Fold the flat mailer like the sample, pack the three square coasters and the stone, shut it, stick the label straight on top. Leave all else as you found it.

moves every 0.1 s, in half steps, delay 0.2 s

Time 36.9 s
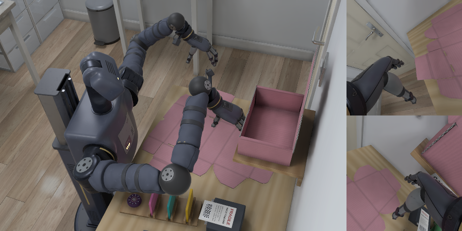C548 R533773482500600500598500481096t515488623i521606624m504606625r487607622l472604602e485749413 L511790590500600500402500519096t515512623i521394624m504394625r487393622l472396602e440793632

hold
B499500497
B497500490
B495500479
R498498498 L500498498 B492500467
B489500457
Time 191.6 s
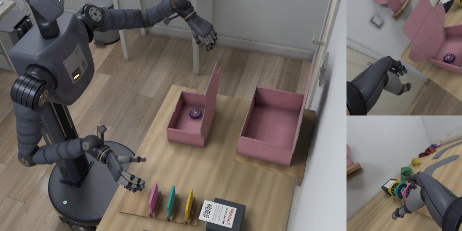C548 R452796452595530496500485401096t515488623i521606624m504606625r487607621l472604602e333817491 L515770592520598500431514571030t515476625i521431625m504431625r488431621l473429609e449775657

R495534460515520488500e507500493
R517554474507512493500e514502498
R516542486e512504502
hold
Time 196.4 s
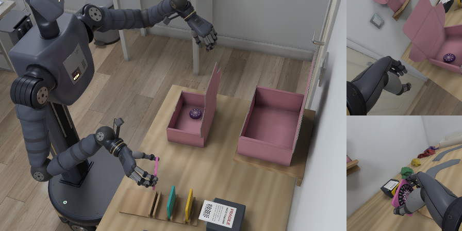C548 R465791454590543493501482402085t515498624i521598625m504598625r487597622l473594607e352816472 L515770592520598500431514571030t515476625i521431625m504431625r488431621l473429609e449775657

R524488557485478526500e552490481
R524488557485480526500e559490486
R526490557485480526500e563490491
R526490557485478526500e568486497
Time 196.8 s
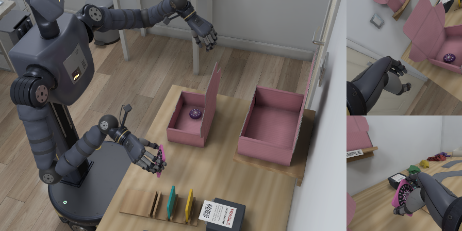C548 R470790466580559500520473406085t515498624i521598625m504598625r487597622l473594607e362815468 L515770592520598500431514571030t515476625i521431625m504431625r488431621l473429609e449775657

R526488559485478526500e570486498
R524490559485478526500e573482502
R526492559486478528500
R526496559486478528500
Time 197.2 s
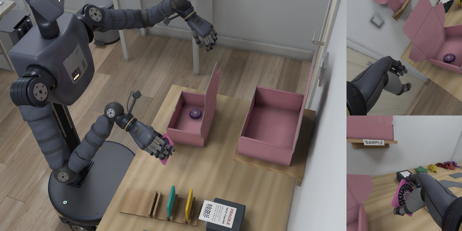C548 R475788479567574504540468414085t515498624i521598625m504598625r487597622l473594607e376812467 L515770592520598500431514571030t515476625i521431625m504431625r488431621l473429609e449775657

R526498559485480526500
R528504559485480526500
R528508559485478526500
R528512559485478526500e555474519
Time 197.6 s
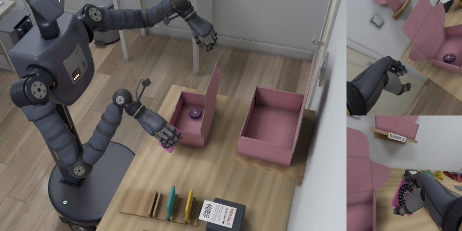C548 R480788492550586504559469425085t515498625i521598625m504598625r487597622l473594607e391808470 L515770592520598500431514571030t515476625i521431625m504431625r488431621l473429609e449775657

R528512557485478526500e553472521
R528514557485480526500t501524500i499486501r501497500e554472527
R528514559485480526500
R528514561485478526500
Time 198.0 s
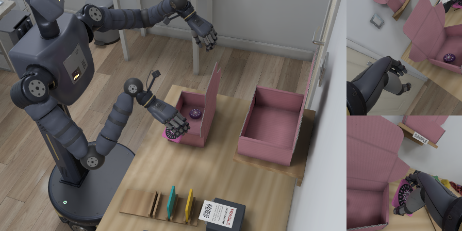C548 R485791504532595500575475439085t515498624i521598625m504598625r487597622l473594607e403803475 L515770592520598500431514571030t515476625i521431625m504431625r488431621l473429609e449775657

R528514561485478526500r500496500
R528516559485480526500
R528516561485480526500e548456530
R528514561485478524500e553442517
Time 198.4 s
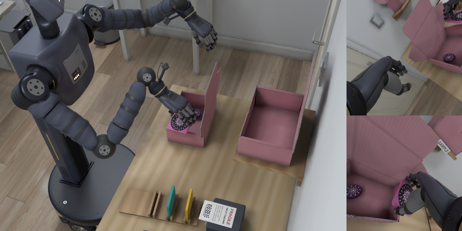C548 R490795517513599492588485454085t516498624i521598625m504598625r488595621l473594607e414797483 L515770592520598500431514571030t515476625i521431625m504431625r488431621l473429609e449775657

R528514559485478524500e553432515
R523512547489484522500e543442518
R511506525495492511500
Ri500485502r500497500
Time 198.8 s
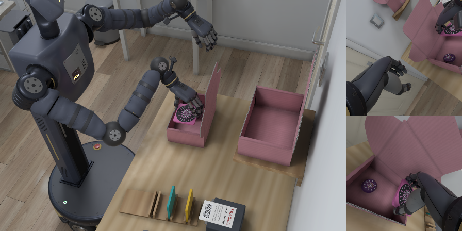C548 R496798529496598481595498469085t516498624i521598625m504598625r488594621l473594607e425785488 L515770592520598500431514571030t515476625i521431625m504431625r488431621l473429609e449775657

hold
hold
hold
R504544497m500492501r500500501e497500480
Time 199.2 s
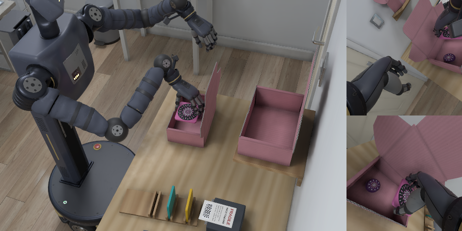C548 R496799531494598480596500471085t516499624i521598625m504598625r487592621l473594607e428781490 L515770592520598500431514571030t515476625i521431625m504431625r488431621l473429609e449775657

R505592495e491502467
R503614494e483518476
R502606498e479530495
R498578500
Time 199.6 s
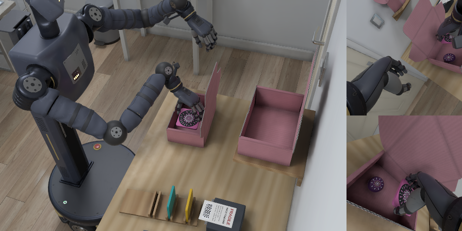C548 R497811530494598480596500471085t516499624i521598625m504598626r487592622l473594607e427782486 L515770592520598500431514571030t515476625i521431625m504431625r488431621l473429609e449775657

R498546502
R500520500
hold
hold
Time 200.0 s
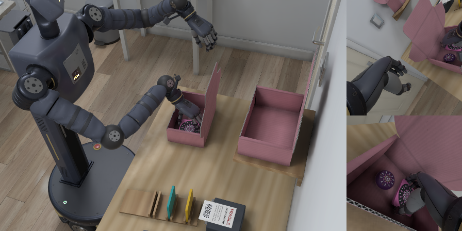C548 R497825530494598480596500471085t516499624i521598625m504598626r487592622l473594607e423787486 L515770592520598500431514571030t515476625i521431625m504431625r488431621l473429609e449775657

hold
R500504500t500512501i500492501m500496500
Rt501500500i501500500m500500501
R500502500t500499500i500502500m500502500r500502500l500501499
Rt500498500i500503500m500503500r500503500l500503499
Rt500497500i500503500m500504499r500505500l500504498
